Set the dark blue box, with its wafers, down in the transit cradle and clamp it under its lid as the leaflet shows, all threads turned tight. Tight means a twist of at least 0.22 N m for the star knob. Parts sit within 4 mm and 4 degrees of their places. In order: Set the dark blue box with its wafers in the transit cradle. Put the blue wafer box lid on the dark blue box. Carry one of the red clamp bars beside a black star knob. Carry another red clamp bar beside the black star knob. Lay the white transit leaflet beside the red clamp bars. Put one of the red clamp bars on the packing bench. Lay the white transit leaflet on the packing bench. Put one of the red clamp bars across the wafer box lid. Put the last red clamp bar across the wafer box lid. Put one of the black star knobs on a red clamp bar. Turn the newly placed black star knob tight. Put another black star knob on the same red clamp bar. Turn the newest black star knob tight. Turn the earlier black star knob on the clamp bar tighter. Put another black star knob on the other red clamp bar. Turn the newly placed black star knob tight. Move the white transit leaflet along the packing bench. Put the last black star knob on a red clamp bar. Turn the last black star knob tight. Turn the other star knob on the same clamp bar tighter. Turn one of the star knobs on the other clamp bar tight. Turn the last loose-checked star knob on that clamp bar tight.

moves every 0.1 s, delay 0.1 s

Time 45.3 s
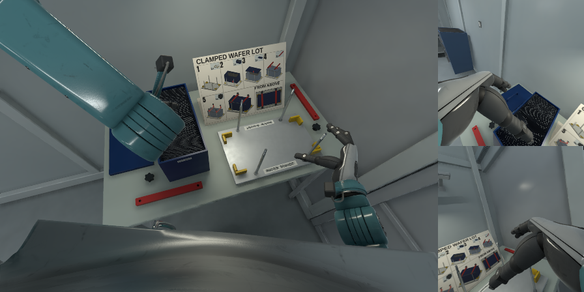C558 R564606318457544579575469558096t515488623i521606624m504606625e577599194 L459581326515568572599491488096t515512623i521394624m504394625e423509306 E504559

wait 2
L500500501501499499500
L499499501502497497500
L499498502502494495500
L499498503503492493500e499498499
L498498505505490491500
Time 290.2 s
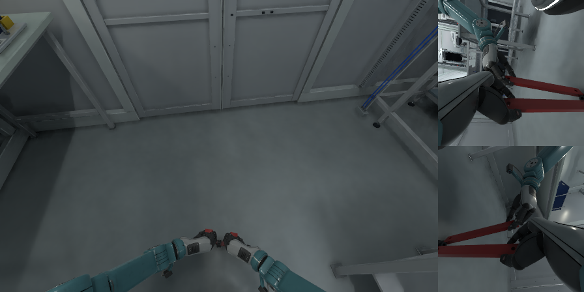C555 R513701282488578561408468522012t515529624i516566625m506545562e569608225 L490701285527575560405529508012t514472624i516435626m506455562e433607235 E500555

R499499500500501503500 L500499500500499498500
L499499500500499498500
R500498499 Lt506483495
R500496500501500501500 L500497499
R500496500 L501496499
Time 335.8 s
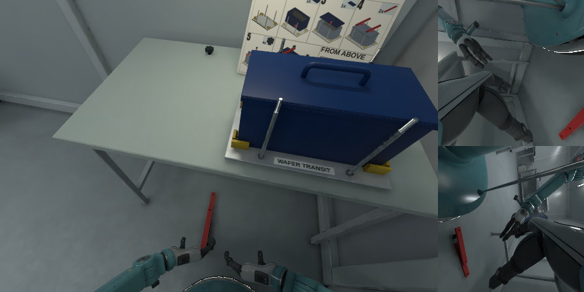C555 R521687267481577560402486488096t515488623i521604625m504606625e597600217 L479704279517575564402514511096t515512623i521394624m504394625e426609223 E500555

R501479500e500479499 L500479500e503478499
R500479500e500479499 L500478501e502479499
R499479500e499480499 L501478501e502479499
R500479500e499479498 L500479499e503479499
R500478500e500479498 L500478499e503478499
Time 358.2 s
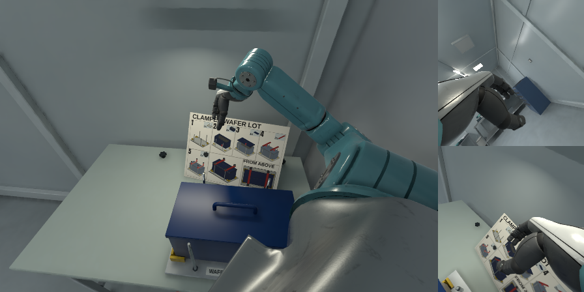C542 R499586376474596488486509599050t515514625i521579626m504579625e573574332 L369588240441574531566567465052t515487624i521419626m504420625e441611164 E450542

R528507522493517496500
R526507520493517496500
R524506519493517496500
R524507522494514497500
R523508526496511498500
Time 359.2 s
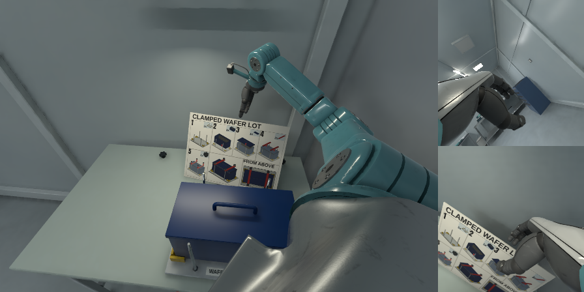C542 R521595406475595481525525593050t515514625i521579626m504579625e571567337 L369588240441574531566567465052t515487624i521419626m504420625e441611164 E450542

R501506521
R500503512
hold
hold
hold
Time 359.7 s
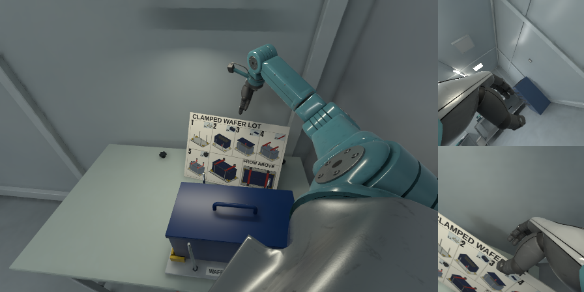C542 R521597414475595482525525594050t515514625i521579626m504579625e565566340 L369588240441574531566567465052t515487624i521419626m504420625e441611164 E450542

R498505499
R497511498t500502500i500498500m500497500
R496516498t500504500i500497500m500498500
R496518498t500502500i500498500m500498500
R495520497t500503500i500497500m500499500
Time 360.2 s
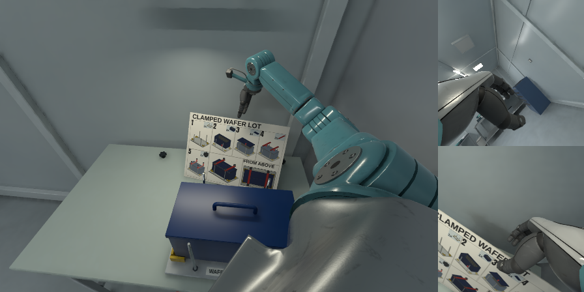C542 R520603413475595482525524594045t515517625i521577626m504577625e565569339 L369588240441574531566567465052t515487624i521419626m504420625e441611164 E450542

R494520497t500510499i500493499m500496499
R495519497t500504500i500495500m500495500
R495517497t500505499i500496499m500497499
R496514498t501512497i500491498m500495499
R497510499t500502500i500498500m500496500
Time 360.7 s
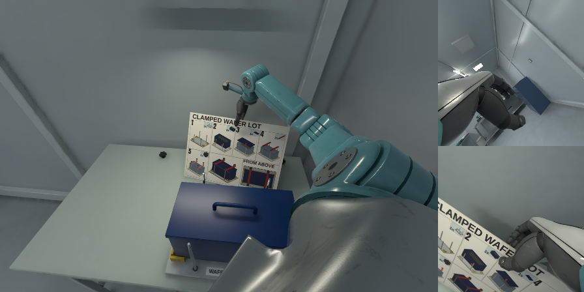C542 R517612411475595482525524594030t516525623i521569624m504572624e564573337 L369588240441574531566567465052t515487624i521419626m504420625e441611164 E450542

R499506499t500504499i500497500m500498500
Rt499495502i500503501m500500501
Rt500501500i500499500m500499500
Rt500508498i500495499m500497499
Rt500503500i500497500m500496500
Rt500501501i500498501m500496501
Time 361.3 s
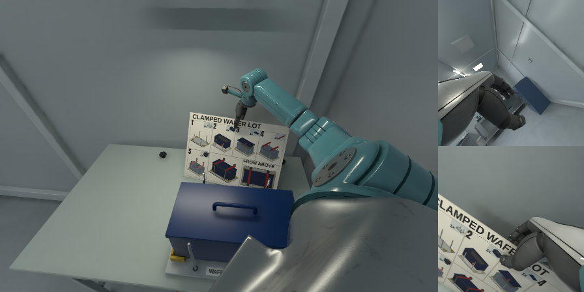C542 R517613411475595482525524594024t516529623i521566625m504569625e564574337 L369588240441574531566567465052t515487624i521419626m504420625e441611164 E450542

Rt499499502i500499501
Rt500501501i500497501m500496501
Rt500504500i500495500m500495500
Rt500505500i500495500m500494500
Rt500505500i500494500m500494500
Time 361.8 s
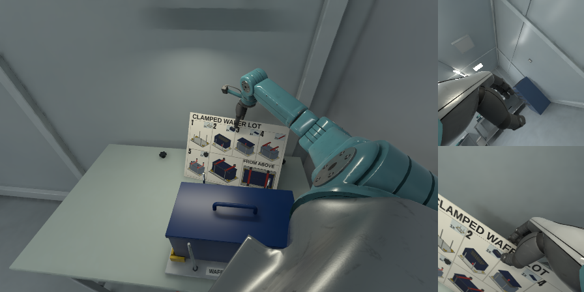C542 R517613411475595482525524594016t515532624i521562626m504563626e564574337 L369588240441574531566567465052t515487624i521419626m504420625e441611164 E450542

Rt500504500i500494500m500494500
Rt500504500i500494500m500494500
Rt500505500i500494500m500494500
Rt500504499i500497499m500498499
Rt501513495i499491496m500497497
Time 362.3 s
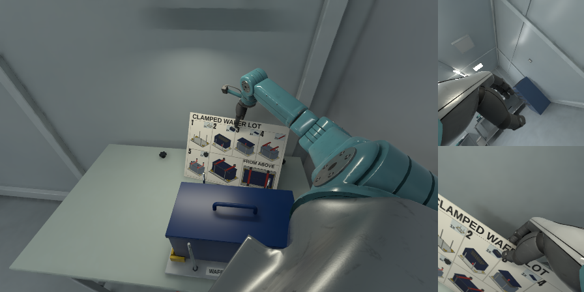C542 R517613411475595482525524594002t515537625i521554626m504554626e564574337 L369588240441574531566567465052t515487624i521419626m504420625e441611164 E450542

Rt502523489i498485492m500494495
Rt503526487i498483491m500492495
Rt503525488i499482491m500491496
Rt503524489
hold
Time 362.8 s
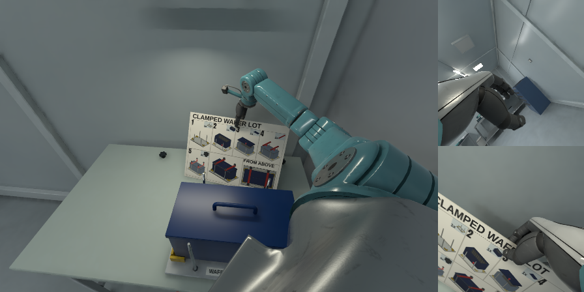C542 R517614411475595482525524594000t516541623i524552625m504553624e564574337 L369588240441574531566567465052t515487624i521419626m504420625e441611164 E450542

hold
R496499501501499500500
R493499501
R490500501500500500500
R488500500
R489498496501500500500
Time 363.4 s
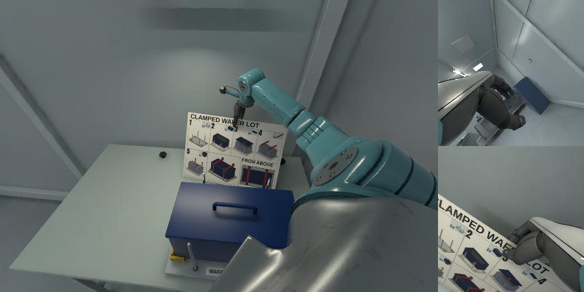C542 R514613411475595482524524594000t516540623i523552625m503552625e562574337 L369588240441574531566567465052t515487624i521419626m504420625e441611164 E450542

R491496491502500499500
R493494487503500499500
R494494485503500500500
R496494484503500500500e513499495
R496494484502500499500
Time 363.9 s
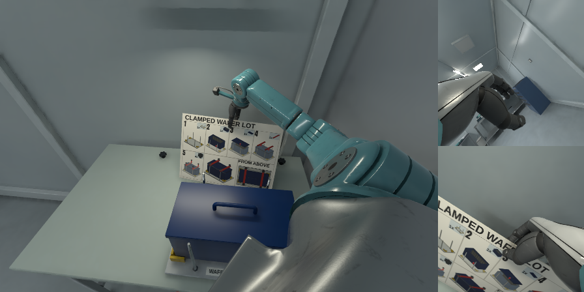C542 R509611406476596486525520595000t516540623i523552625m503552625e565575336 L369588240441574531566567465052t515487624i521419626m504420625e441611164 E450542

R496494485502500499500
R496495485502500499500
R496495485503500499500
R496495484
R496494484502500500500i496482491m502491495
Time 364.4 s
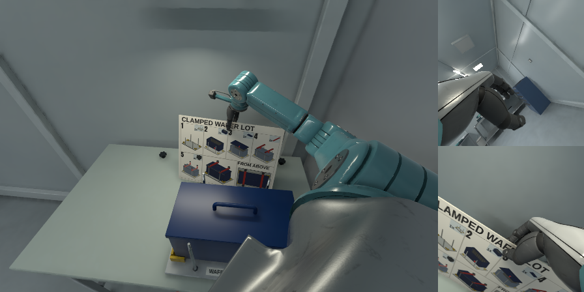C542 R508609399478597491525515596000t516540623i523552625m503552625e568575334 L369588240441574531566567465052t515487624i521419626m504420625e441611164 E450542

R496494485503500500500
R495494486503499499500
R495492486
R495490488501498500500m500492496
R495487489500497500500
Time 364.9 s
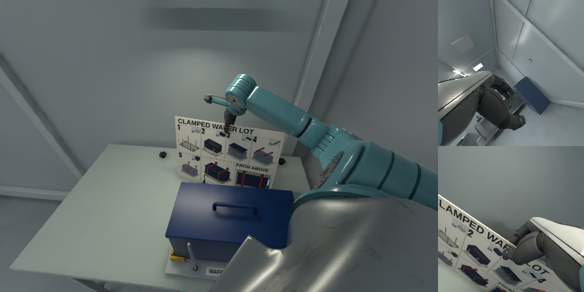C542 R505605390479598495524510597000t516540623i521552625m505552624e571576332 L369588240441574531566567465052t515487624i521419626m504420625e441611164 E450542

R494486490500496500500
R494487491500496500500
R494489491500496500500
R495490492499496500500
R496491494499497500500
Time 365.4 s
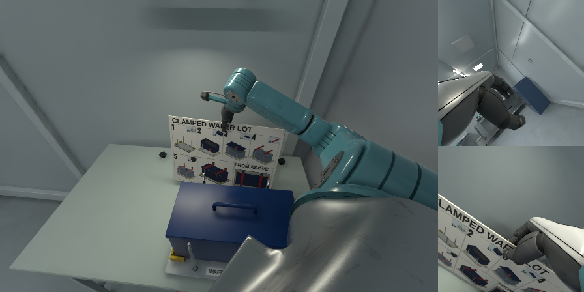C542 R502599385480598494517510598000t516540623i521552625m504552625e571574333 L369588240441574531566567465052t515487624i521419626m504420625e441611164 E450542

R497493496500498500500
R498496497
hold
hold
R500499500
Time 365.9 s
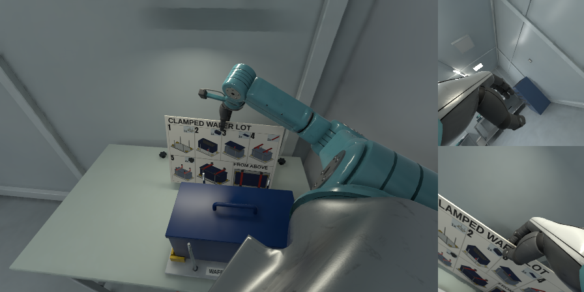C542 R501597383480598493515510598000t516540623i521552625m504552625e570573334 L369588240441574531566567465052t515487624i521419626m504420625e441611164 E450542

hold
R498498497
R497497494500499500500
R495497492500498500500
R494497491500498500500
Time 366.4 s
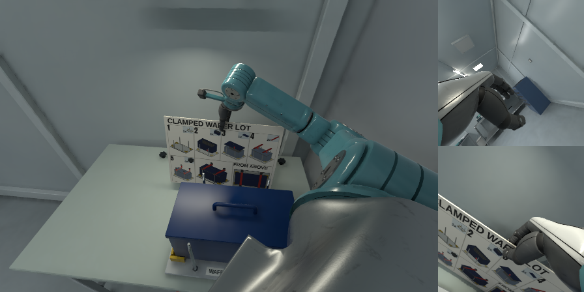C542 R501597382480598493514510598000t516540623i521552625m504552625e570574334 L369588240441574531566567465052t515487624i521419626m504420625e441611164 E450542

R493496490500498500500
R494496490500498500500
R495497491500498501500
R496498493499498500500
R497498496
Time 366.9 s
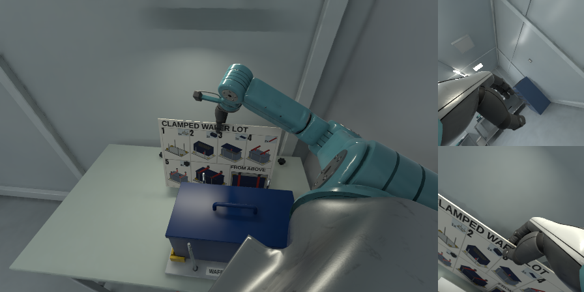C542 R498595377480598493511510599000t516540623i521552625m504552625e569574334 L369588240441574531566567465052t515487624i521419626m504420625e441611164 E450542

hold
hold
hold
R501498500 L500499500
R500494500e502495499 L500495500e503498503
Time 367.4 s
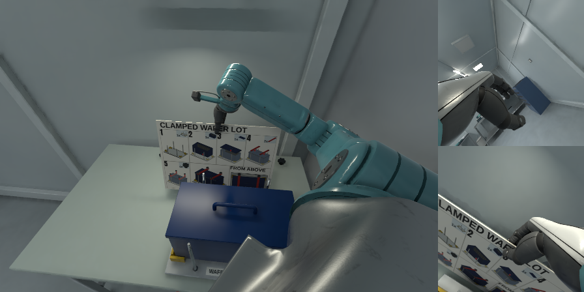C542 R497595376480598492510511599000t516540623i521552625m504552625e568574334 L369588240441574531566567465052t515487624i521419626m504420625e441611164 E450542

R500489500501500501500e500492499 L500490499e506493505
R500484500e499489497 L501485499e507488506
R501481499e497486497 L501482499e507484505
R501477500e496483498 L500477500e505481506
R500473500e495481499 L500474500e502479507
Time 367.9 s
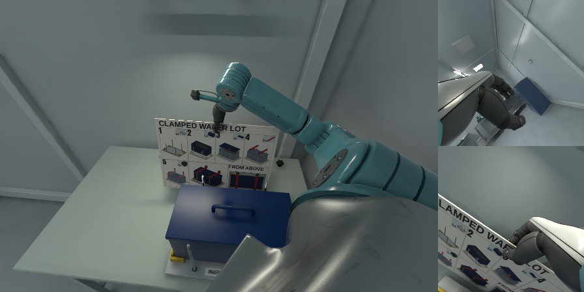C542 R496594377479598492510510599000t516540623i521552625m504552625e566575334 L368587241441574531566567465052t515487624i521419626m504420625e442611168 E450542

R500473499e495480500 L500473500e501479506
R500476499e497480499 L500476500e503479504
R500476500e497480499 L500477500e503479503
R500476500t501524489e497480499 L500478500e503479503
R500478500e498481499 L500480500e504479502
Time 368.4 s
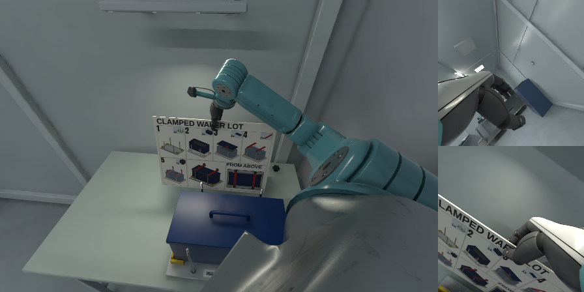C542 R494593379479598492510510599000t516540623i521552625m504552625e563577336 L366585243441574531566567465052t515487624i521419626m504420625e441612172 E450542

R500479500e498481498 L500479500e504479502
R500478500e498480499 L500478499e503479502
R500478500e498480499 L500479500e503479502
R500478500e498480499 L500479500e503479502
R500478500e498480499 L500479500e503479502
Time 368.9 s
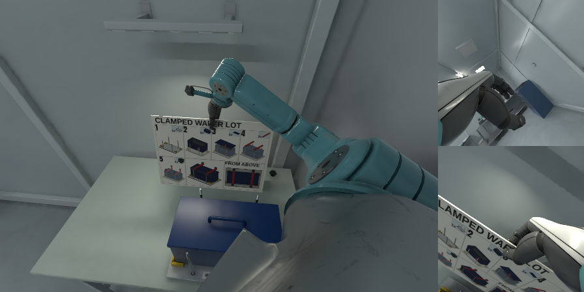C542 R492593380479598492510510599000t515540623i521552625m504552625e560578336 L364586244441574531566567465052t515487624i521419626m504420625e441612175 E450542

R500478500e498480499 L499478499e502479502
R500477500e497480499 L499478499e502479502
R500477500e497480499 L500478500e502479502
R500479499e498481499 L500480500e503479501
R500479499e498481499 L500479500e503479502
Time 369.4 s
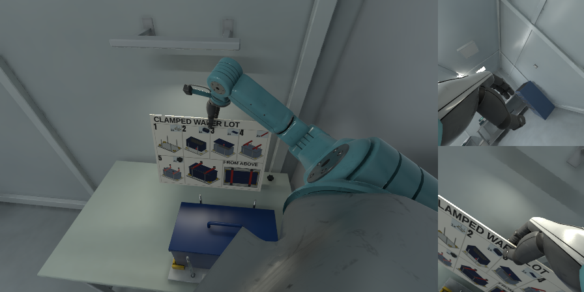C542 R491593381480598492510510599000t515540623i521552625m504552625e558579336 L363586245441574531566567465052t515487624i521419626m504420625e441613177 E450542

R500479500e498481499 L500479500e503479502
R500478500e497480499 L500479500e503479502
R500477500e497480499 L500479500e503479502
R500478500e497481499 L500479500e503479502
R500478500e497481499 L500479500e503479503
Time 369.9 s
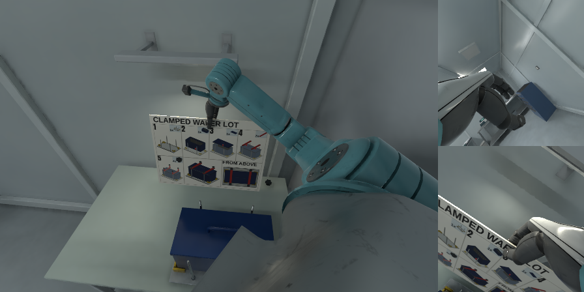C542 R490593382479598492510510599000t515540623i521552625m504552625e556580336 L362586246441574531566567465052t515487624i521419626m504420625e442612179 E450542

R500480500e497482498 L500481500e505480502
R501483500e498484497 L500485500e507480501
R501489500e497489497 L500490500e506485501
R500494499e496496498 L500494499e504493502
Re497501499
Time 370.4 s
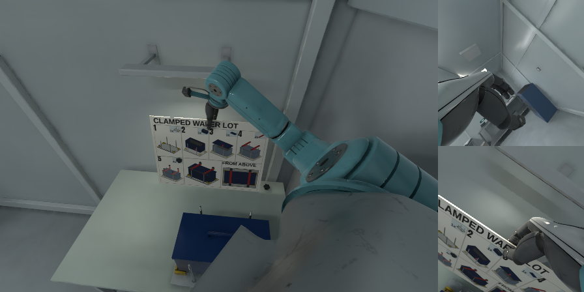C542 R490595382479598492510510599000t515540623i521552625m504552625e555583335 L362588246441574531566567465052t515487624i521419626m504420625e444614180 E450542

R500498500 L500499500
hold
hold
hold
R497499498500497499500
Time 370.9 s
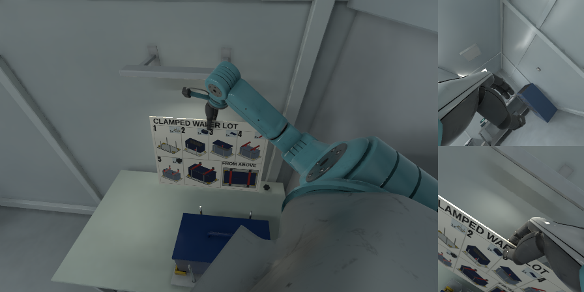C542 R490595382479598492510510599000t515540623i521552625m504552625e554584334 L362588246441574531566567465052t515487624i521419626m504420625e444614180 E450542

R494499496500494499500
R493499495500492500500
R492498494500491501500
R491498493499490501500
R489499493499489500500
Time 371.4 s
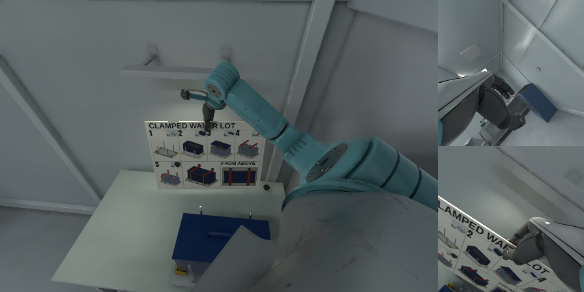C542 R487595380481598490497510599000t515540623i521552625m504552625e554584334 L362588246441574531566567465052t515487624i521419626m504420625e444614180 E450542

R488499492500487500500
R488499491500486500500
R488499491500486500500
R487499491500486501500
R487499491500486501500
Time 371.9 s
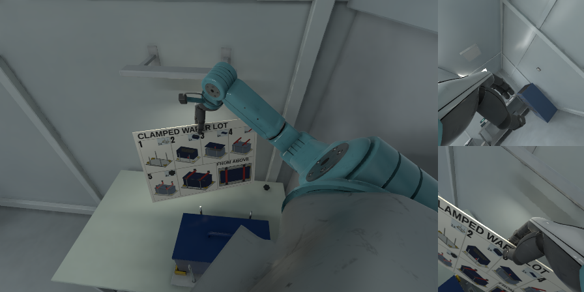C542 R480595375484598485474510596000t515540623i521552625m504553625e553583335 L362588246441574531566567465052t515487624i521419626m504420625e444614180 E450542

R487499491500486500500
R487499491500486500500
R487499491500486500500
R487499491499486500500
R487498491499486501500
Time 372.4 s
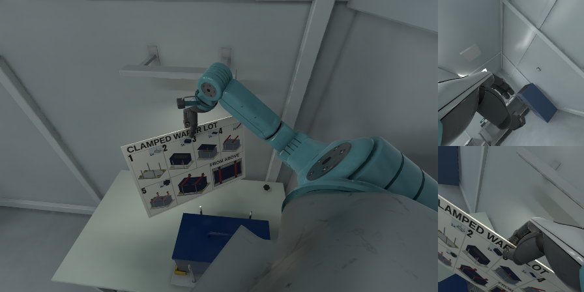C542 R474595370489598482450510586000t515540623i521552625m504553625e550583336 L362588246441574531566567465052t515487624i521419626m504420625e444614180 E450542

R487499491500486501500
R487499490500486500500
R487499491500486500500
R487499490500485500500
R488500490500485500500
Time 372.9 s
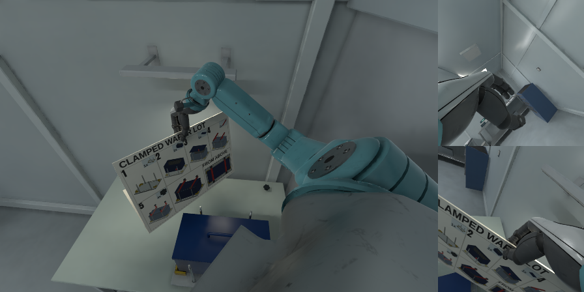C542 R467595365494598479429510570000t515540623i521552625m504553625e546583337 L362588246441574531566567465052t515487624i521419626m504420625e444614180 E450542

R489500489500486500500
R489500489500486501500
R488500489499486501500
R489500488499486500500
R489500488500486500500
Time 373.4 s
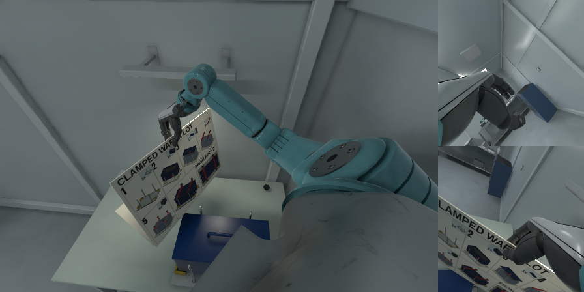C542 R462596360498597478415510551000t515540623i521552625m504552625e542582338 L362588246441574531566567465052t515487624i521419626m504420625e444614180 E450542

R490501488500486500500
R490500488500486500500
R490501488500486500500
R489500488500486501500
R489501488500486500500
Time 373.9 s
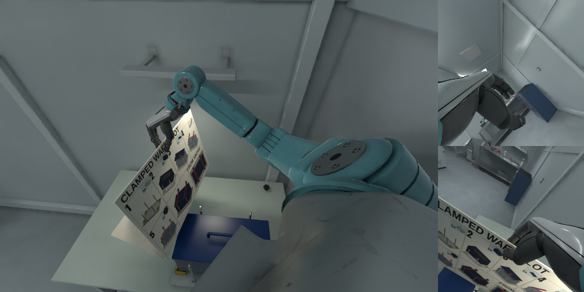C542 R456597353504597478404510528000t515540623i521552625m504553625e537582338 L362588246441574531566567465052t515487624i521419626m504420625e444614180 E450542

R489500488500486500500
R490501488500486500500
R490501488500486500500
R491501489499487500500
R491500490499489500500
